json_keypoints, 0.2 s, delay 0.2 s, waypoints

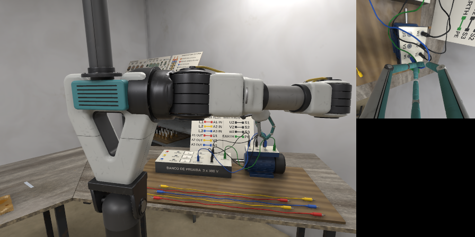R 665 -464 1122, 46 -24 -86, 76 -40 52, 0, tips 0 -2 199, 4 3 201, -5 3 201. Base. Camera -462 -307 1461, 94 26 -21, 26 -97 -3
{"arm": {"points": [610.1, -435.0, 1224.8, 657.5, -459.7, 1116.9, 672.7, -467.6, 1127.2], "thumb": [0.0, -2.0, 199.2], "index": [4.4, 3.3, 200.5], "middle": [-4.5, 3.5, 200.5]}, "base": [0.0, 0.0, 0.000]}

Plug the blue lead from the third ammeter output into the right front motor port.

{"arm": {"points": [613.0, -438.5, 1212.8, 637.4, -451.0, 1089.2, 698.7, -482.9, 1130.9], "thumb": [0.0, 28.7, 183.5], "index": [-35.0, -20.2, 176.0], "middle": [34.8, -19.8, 176.0]}, "base": [0.2, -0.7, 0.000]}
